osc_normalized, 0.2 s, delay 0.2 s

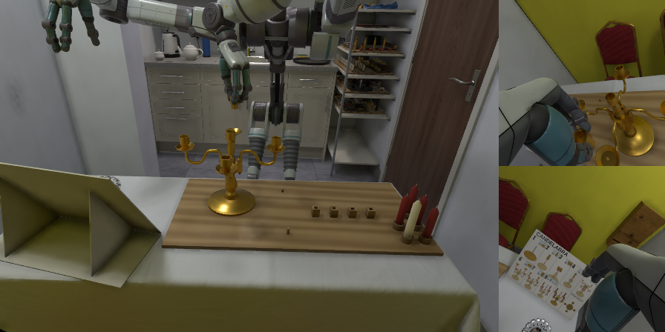R 605 -511 484, 0 0 -100, 100 0 0, 119, tips 21 -14 152, 30 130 154, 6 130 155. L 489 -98 324, 4 0 -100, -70 -72 -3, 16, tips 21 -39 153, 34 -75 154, 8 -76 154. Base. Camera 1419 97 565, -88 -14 -46, -16 99 1

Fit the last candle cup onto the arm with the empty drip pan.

[0.000, 0.000, 0.000, 0.000, 0.000, 0.000, -1.00, 0.000, 0.000, 0.000, 0.000, 0.000, 0.000, 0.000, 0.000, 0.000, -0.005, 0.000, -0.101, 0.000, 0.000, 0.000, 0.97, 0.000, 0.000, 0.000, 0.000, 0.000, 0.000, 0.000, 0.000, 0.000, 0.000, 0.000, 0.000]
